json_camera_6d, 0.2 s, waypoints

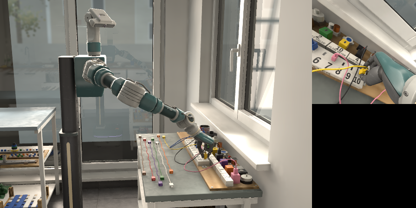R 248 256 1611, 2 96 27, 100 -5 7, 3, tips 12 34 124, 16 60 125, 6 45 63, -11 43 56, -22 42 51. Base. Camera 1434, 1 -98 -20
{"arm": {"position": [0.248, 0.256, 1.611], "rotation": [-0.084, -0.270, 0.959, 0.996, -0.046, 0.075], "gripper": 0.003, "thumb": [0.012, 0.034, 0.124], "index": [0.016, 0.060, 0.125], "middle": [0.006, 0.045, 0.063], "ring": [-0.011, 0.043, 0.056], "little": [-0.022, 0.042, 0.051]}, "base": [0.000, 0.000, 0.000]}

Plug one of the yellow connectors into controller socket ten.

{"arm": {"position": [0.247, 0.258, 1.613], "rotation": [-0.010, -0.267, 0.964, 1.000, -0.030, 0.002], "gripper": 0.000, "thumb": [0.018, 0.056, 0.116], "index": [0.019, 0.038, 0.116], "middle": [0.006, 0.045, 0.064], "ring": [-0.010, 0.043, 0.056], "little": [-0.021, 0.042, 0.052]}, "base": [0.000, 0.000, 0.000]}
